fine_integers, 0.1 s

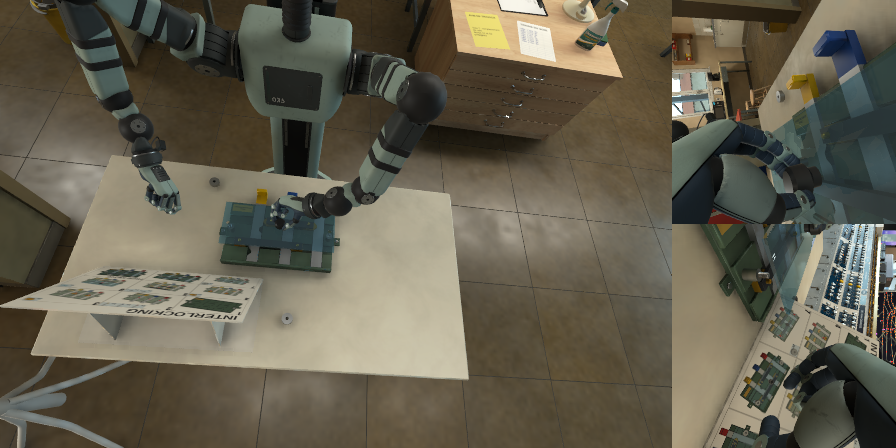R 435 -301 128, 57 -29 -77, 45 89 0, 18, tips 13 18 91, 14 61 91, 5 36 62, -8 34 55. L 424 0 102, 44 -43 -79, 70 71 1, 21, tips 13 -22 104, 20 -55 105, 6 -55 105, -8 -36 47. Base. Camera 786 62 923, -41 10 -91, -5 99 13
43457,-30099,12750,5738,23885,-2066,1798,1338,1799,9098,1404,6068,9116,534,3648,6205,-833,3400,5537,42382,14,10163,9507,23159,-3215,2082,1345,-2203,10429,1986,-5544,10507,571,-5546,10524,-833,-3581,4704,0,0,0

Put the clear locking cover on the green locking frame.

43449,-30123,12741,5739,23881,-2067,1781,1352,1759,9093,1394,6079,9095,536,3624,6151,-834,3398,5472,42373,33,10063,9600,23215,-3142,595,1475,-4356,9650,1806,-4353,10133,518,-4479,10105,-830,-3537,4738,5,9,3
